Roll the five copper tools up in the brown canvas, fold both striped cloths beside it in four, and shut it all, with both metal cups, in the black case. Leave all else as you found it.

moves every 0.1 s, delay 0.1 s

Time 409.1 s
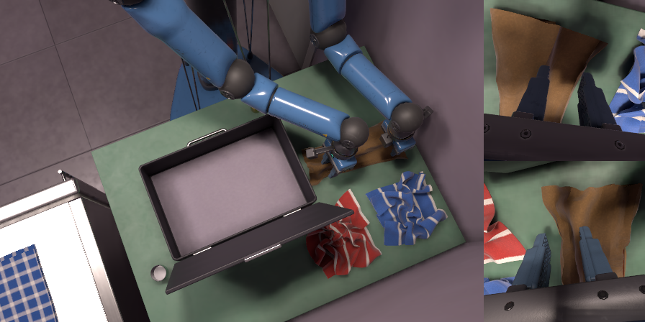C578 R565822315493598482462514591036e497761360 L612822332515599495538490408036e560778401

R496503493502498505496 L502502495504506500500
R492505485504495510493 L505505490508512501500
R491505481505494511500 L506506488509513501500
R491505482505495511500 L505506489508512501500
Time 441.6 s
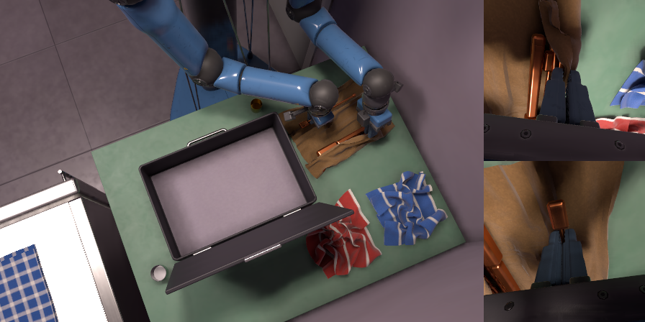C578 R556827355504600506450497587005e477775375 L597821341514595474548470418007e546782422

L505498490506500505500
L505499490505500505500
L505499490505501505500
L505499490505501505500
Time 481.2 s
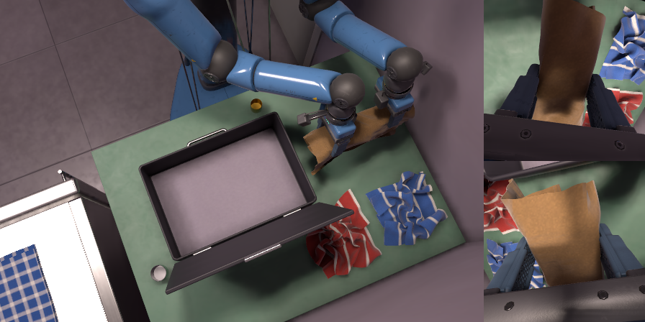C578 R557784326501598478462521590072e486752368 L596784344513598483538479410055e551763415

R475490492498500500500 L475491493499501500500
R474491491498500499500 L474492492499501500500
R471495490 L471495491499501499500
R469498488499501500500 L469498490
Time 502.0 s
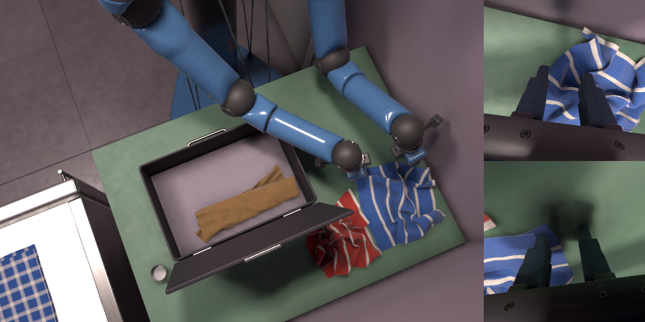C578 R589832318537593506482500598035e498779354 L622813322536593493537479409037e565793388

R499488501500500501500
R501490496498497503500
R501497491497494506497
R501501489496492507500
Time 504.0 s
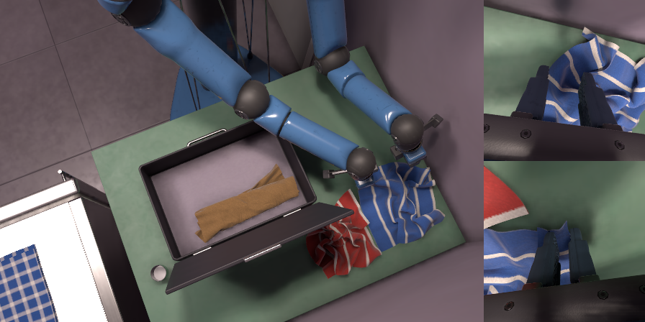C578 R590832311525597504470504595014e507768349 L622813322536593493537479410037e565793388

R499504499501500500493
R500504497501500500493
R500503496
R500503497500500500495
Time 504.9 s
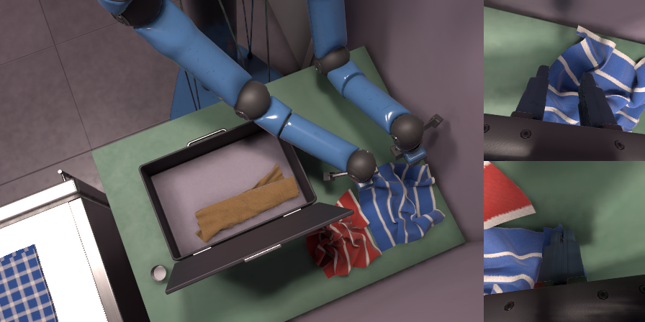C578 R591832310526597504470505595001e507768349 L622813322536593493537479410037e565793388

R495485506497500501500
R494483507496500501500
R494484508496501502500
R495485506497501501500
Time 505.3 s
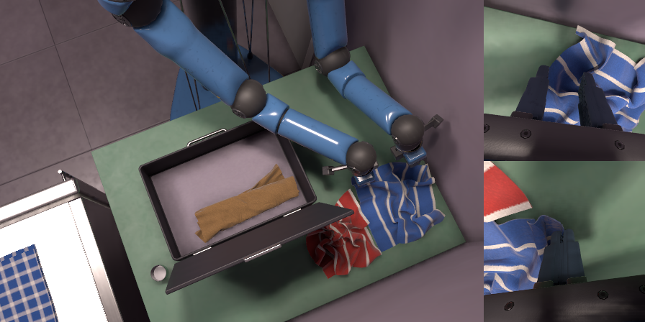C578 R588825313524597498470509595001e504773353 L622813322536593493537479409037e565793388

R497491503
R499498501
hold
hold
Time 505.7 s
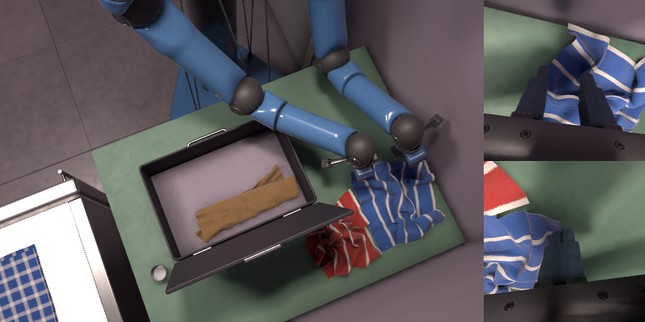C578 R587822314523597496471510595001e503774353 L622813322536593493537479409037e565793388

R494497506498500502500
R489494511496501503500
R487493514495502502500
R487493513495502502500
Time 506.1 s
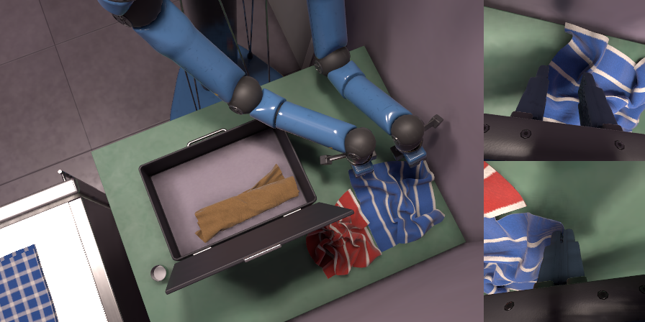C578 R584821317520598492471513595001e501778357 L622813322536593493537479409037e565793388

R487493513496502503500
R487493513496502503500
R487494513495502503500
R487494513495502503500
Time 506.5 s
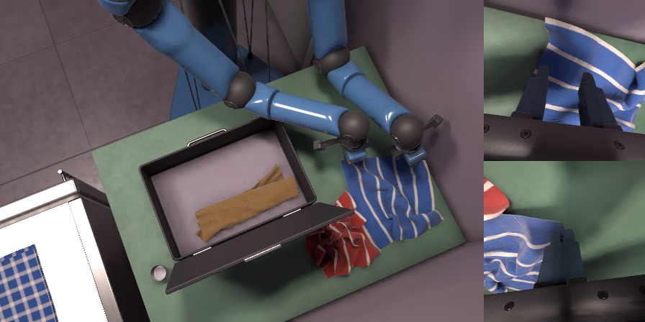C578 R578817323517597485474519595001e497783363 L622813322536593493537479409037e565793388

R487493513496502502500
R487494513496502503500
R484498510497503504500
R481504507499504504500
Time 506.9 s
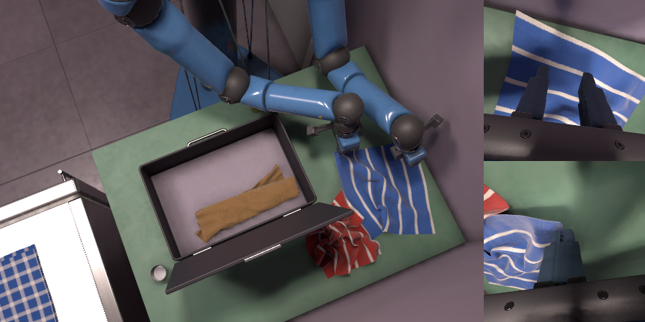C578 R572815329512597478476524594001e494786367 L622813322536593493537479409037e565793388

R479506506499505504500
R479506507499505504500
R479505506499505504500
R479505507500505504500
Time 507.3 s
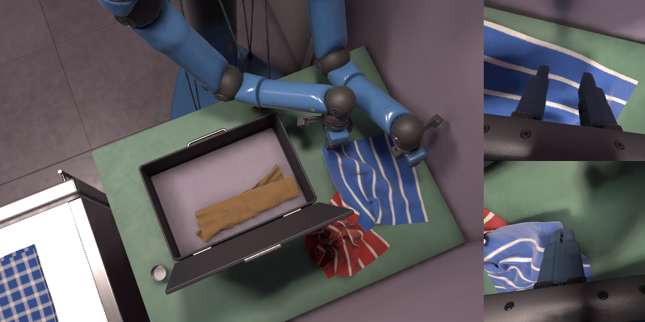C578 R563817332505597476482524595001e489790370 L622813322536593493537479409037e565793388

R479505507500505504500
R481505506499504503500
R488503504499503502500
hold
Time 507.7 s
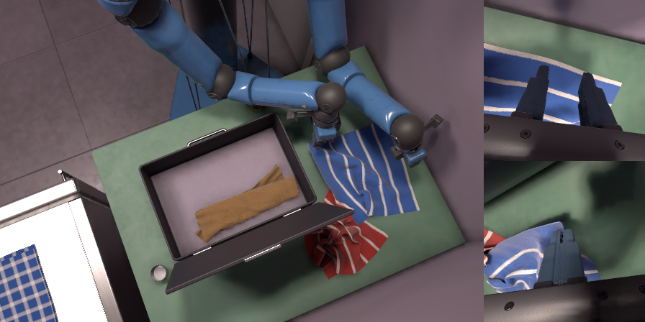C578 R555820334498597475487525596001e485793372 L622813322536593493537479409037e565793388

hold
hold
hold
hold
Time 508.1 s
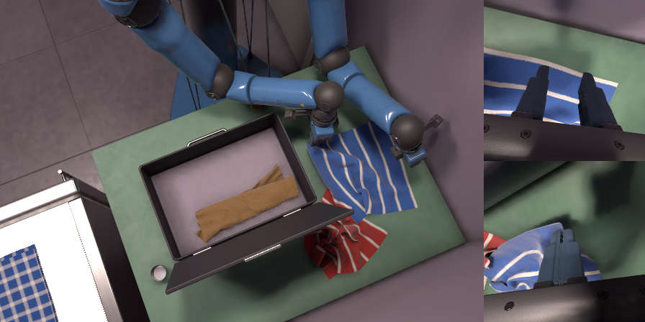C578 R554820334498597475487525596001e485792372 L622813322536593493537479409037e565793388

L494503513500500501497
L488506526501500502500
L486507531501500502500
L486506531501500503500
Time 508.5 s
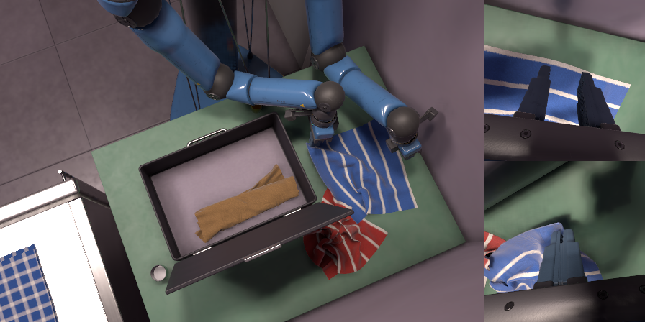C578 R554820334498597475487525596001e485792372 L618815331534594494537480409034e562797396

L486507530501500503500
L487507530501500503497
L487507530502500503500
L486507530502501503500
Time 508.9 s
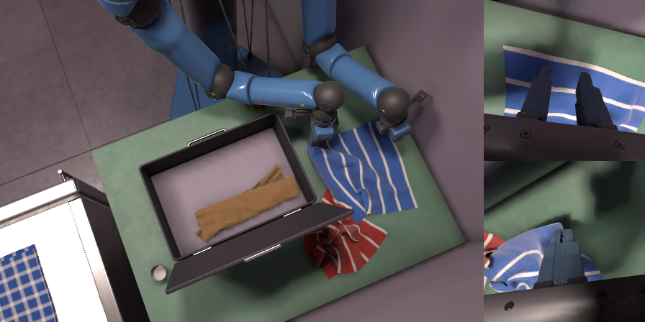C578 R554820334498597475487525596001e485792372 L612818344530595495538484409031e556800406

L486507530501501503500
L487506528501500502500
L492503517
hold
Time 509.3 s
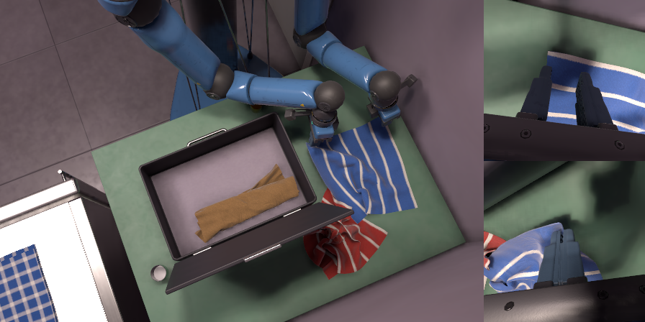C578 R554820334498597475487525596001e485792372 L606821355527596496538486409031e551802415

hold
hold
hold
L500500500
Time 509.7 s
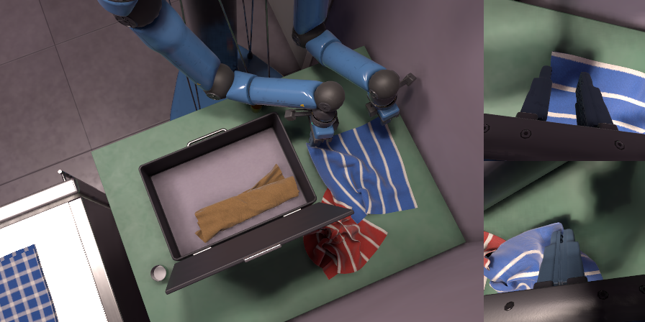C578 R554820334498597475487525596001e485792372 L606821355527596496538486409031e551802415

hold
L500504500500500501500
L500511501502500502500
L500516502503500502497
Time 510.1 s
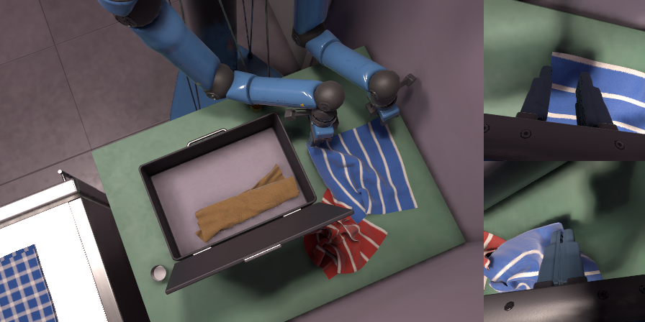C578 R554820334498597475487525596001e485792372 L606823355525597498538488408031e551802415

L501517503503500502500
L500516503503500503500
L499512502503500502500
L499510502503500501500
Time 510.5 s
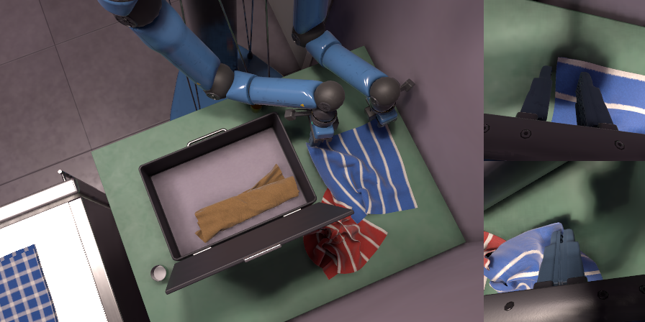C578 R554820334498597475487525596001e485792372 L607830356522598502538494408028e551802416

L499510502503500501500
L500507501
L500503499
L501503499500500500495
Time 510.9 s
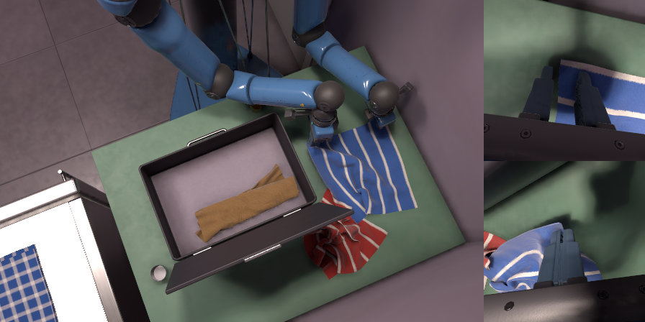C578 R554819334498597475487525596001e485792372 L606832357521598505538496408028e551802415

L501503498
L501503498501500501497
L501503498
L501503499500500500497
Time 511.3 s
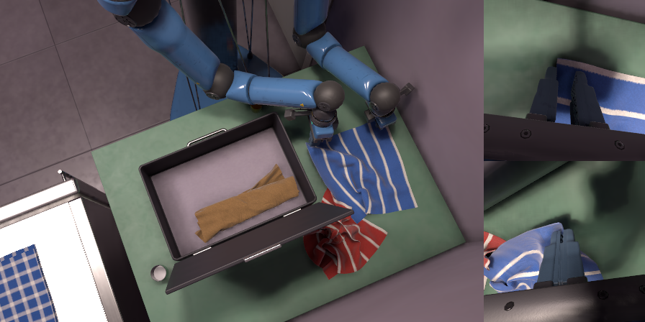C578 R554820334498597475487525596001e485792372 L607832356520598505538497408020e552802414

L501503499
L500503499501500500497
hold
L501503499500500500497
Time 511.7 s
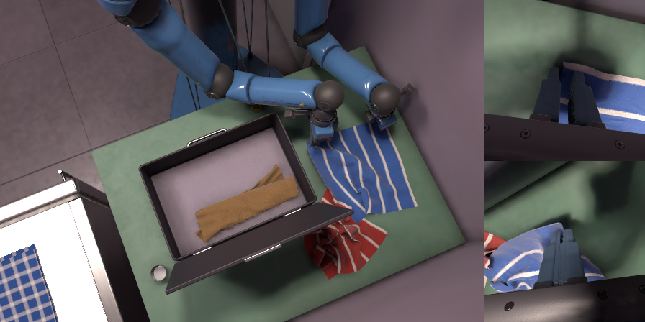C578 R554820334498597475487525596001e485792372 L607832355521598505538497408015e552802414

L501503499
L501503498500500500493
L501503496501500500493
L501503496
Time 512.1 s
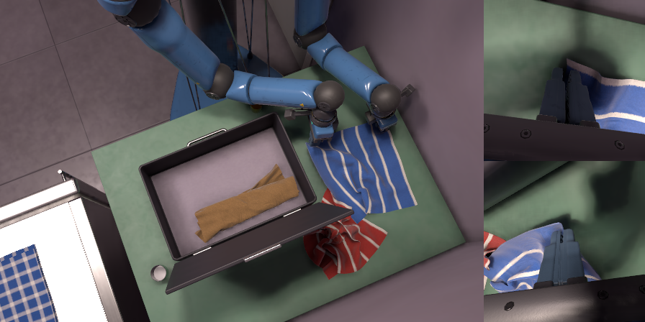C578 R554819335498597475487525596001e485792372 L607832354521598505538497408007e552802413

hold
L501503499
hold
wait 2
R499503498500498501500 L501498500498500499500
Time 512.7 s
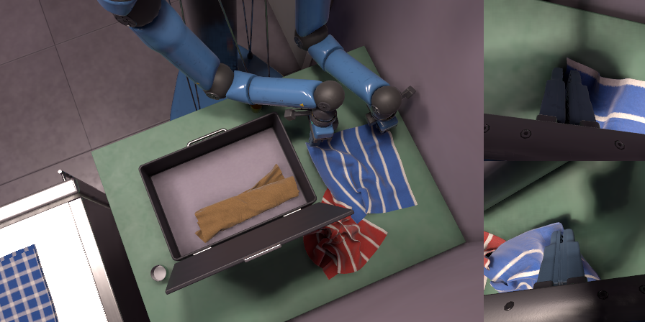C578 R554820334498597475487525596001e485792372 L607832354521598505538497408007e553802413

R498505497501496501500 L501493501496500498500
R497506498501495501500 L501489501495500497495
R497505498500495501500 L501487501495500497500
R497505498500495501500 L501487502495500497500
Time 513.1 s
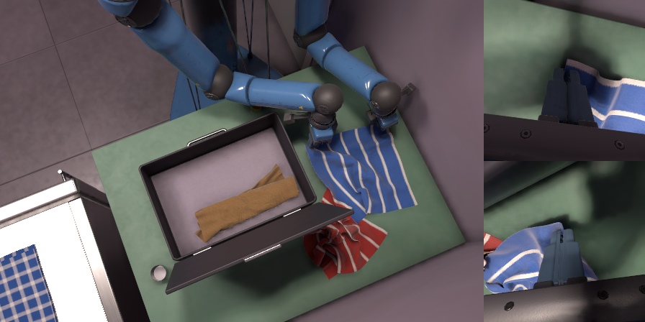C578 R553822333498597476481523595001e484793371 L608829354524597500538490408005e551802415

R497505498501495500500 L501489502496500497500
R499503499501497500500 L501493501
R500500500500499500500 L500498500499500500500
R500500500
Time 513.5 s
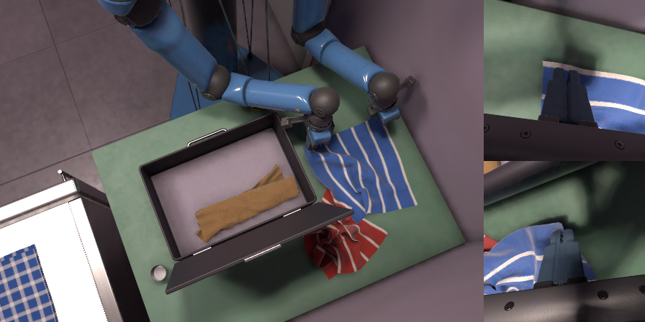C578 R553823333499597477476522594001e482794371 L608825355527596495538485409005e550802416

hold
hold
hold
hold
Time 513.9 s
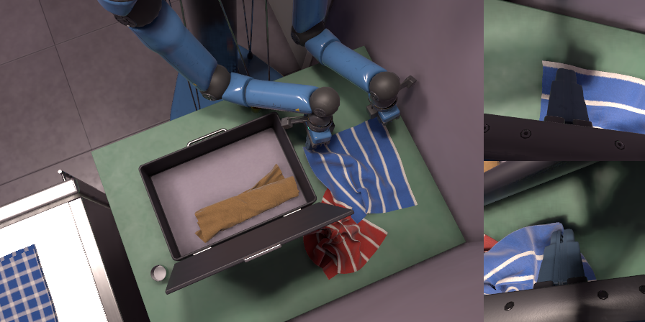C578 R552823333499597476476523594001e482794371 L608825355527596495538484409000e550802417

hold
L498501500501499502514
L495503500501498503529
L494504500501498504500
L494504500502498504540
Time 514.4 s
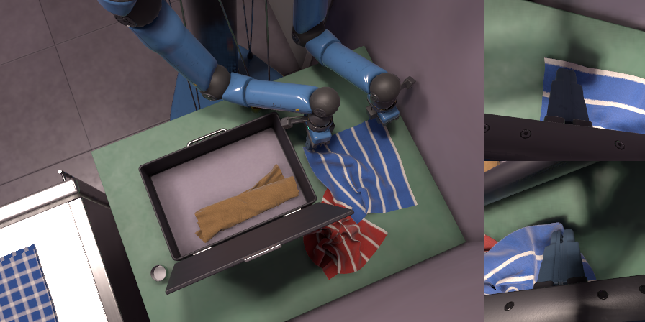C578 R552824333499597476476523594001e482794371 L607826355523597496540487409000e551802416

L495504500502498504540
L495505500501498504531
L497507500502499504500
L498510501503499503500
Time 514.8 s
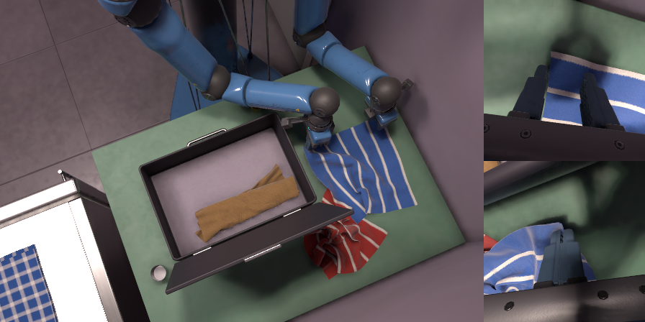C578 R552823333499597476476523594001e482794371 L605829355517599500543492410042e552802414

L499512501502499502500
L499512501502499502496
L500507500
L501503499501500501491
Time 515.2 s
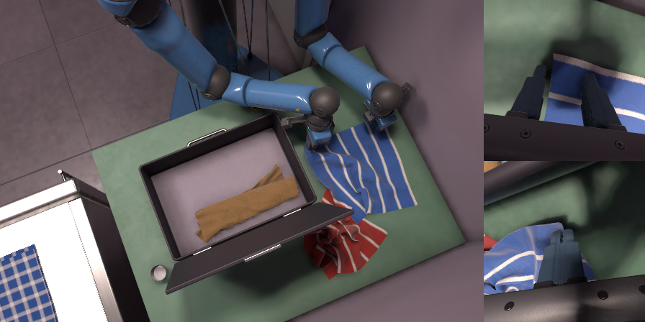C578 R552823333499597476476523594001e482794371 L604833355514599503545497411043e552802414

L501503498
L502503497499500500487
L501503497
L502503497500500500494
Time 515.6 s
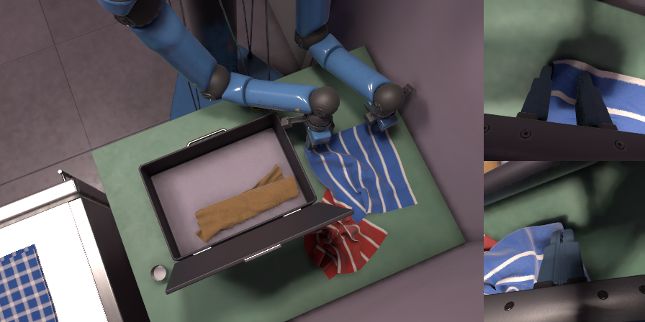C578 R552823333499597476476523594001e482794371 L605833354513599503545497411030e553802413

hold
L502503497500500499496
hold
L501503498501500500497
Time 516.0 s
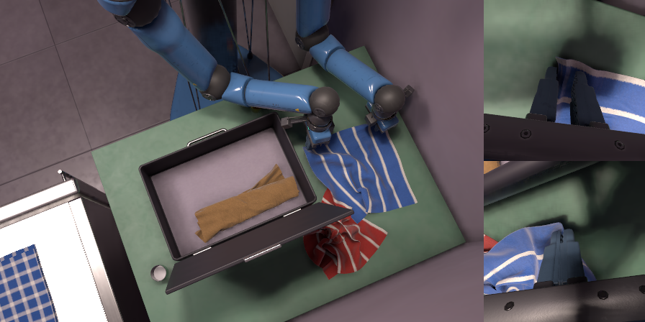C578 R552823333499597476476523594001e482794371 L605833353514599503545496411020e553802412

L501503498
L501503498500500500496
L501503498500500500500
L501503498501500500494
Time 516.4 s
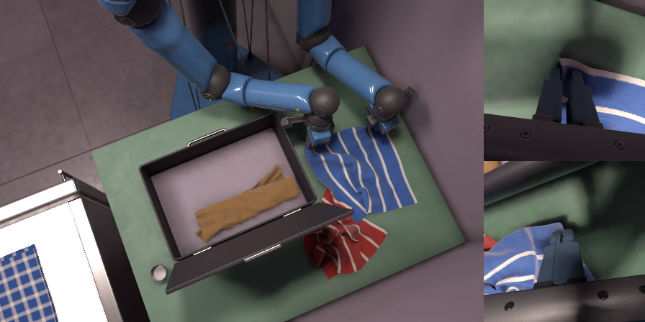C578 R552823333499597476476523594001e482794371 L606833352514599503545496411012e554802411

L502503497501500500494
L502503497
L502503497
hold
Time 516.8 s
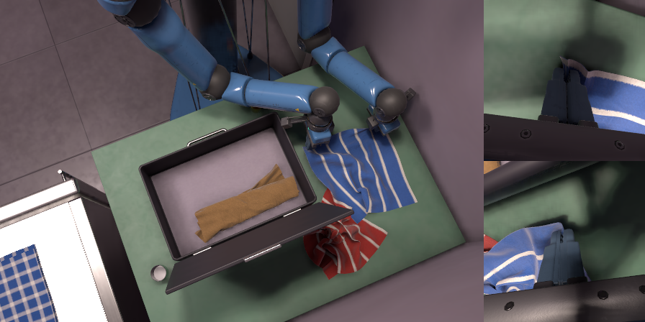C578 R552823333499597476476523594001e482794371 L606833351514599504545497411005e555801410

L501503500500500500490
hold
hold
hold
hold
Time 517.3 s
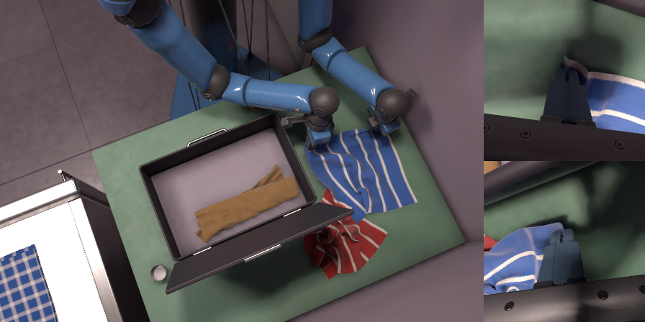C578 R552823333499597476476523594001e482794371 L606833351514599503545497411002e555801410

hold
L501498502499501498500
L502493503498502497500
L502489504498502496500
L501488505498502496500
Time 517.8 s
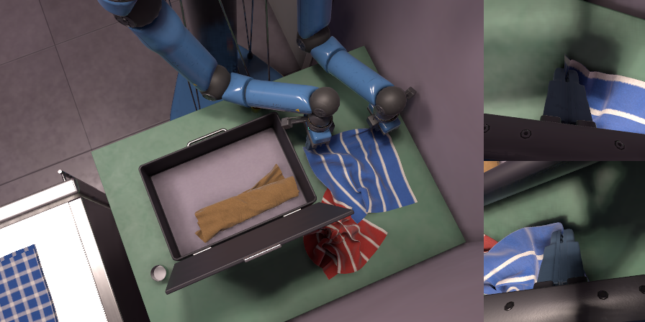C578 R553824333499597476476523594001e482794371 L607831351517599501543494410002e554802412

R498499499500499500500 L501488504497502496500
R498499498500497500500 L503488504497502495500
R498500497500496500500 L504489504497502494500
R497500497500497500500 L504490504496502495500
